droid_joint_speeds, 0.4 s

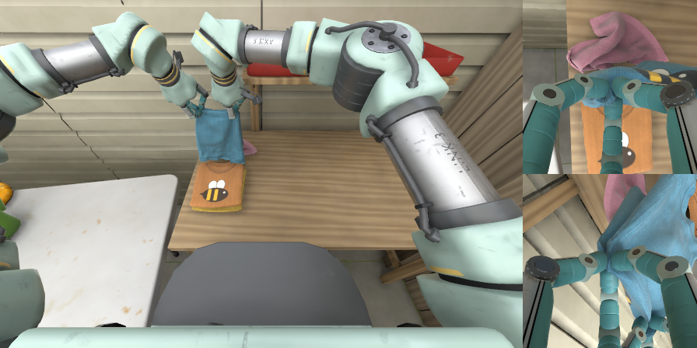R joints 110 -4 -100 65 -123 90 102, 645 95 253, 53 2 -85, -47 84 -27, 2, tips 0 -10 143, 9 4 142, -7 4 142. L joints 108 41 -96 93 -122 84 -28, 645 209 254, 53 -12 -84, 41 -83 37, 3, tips 0 10 143, 7 -4 142, -10 -2 143. Torso joints 266. Base. Head 0 48. Camera 105 2 539, 66 0 -75, 0 -100 0

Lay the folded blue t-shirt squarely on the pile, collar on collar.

[-0.03, 0.09, -0.01, 0.34, -0.10, -0.01, 0.28, 0.81, 0.000, 0.000, 0.000, 0.000, 0.000, 0.000, 0.000, 0.000, 0.000, -0.03, 0.09, -0.02, 0.26, -0.11, 0.00, 0.18, 0.80, 0.000, 0.000, 0.000, 0.000, 0.000, 0.000, 0.000, 0.000, 0.000, 0.000, 0.000, 0.000, 0.000, 0.00, 0.00]
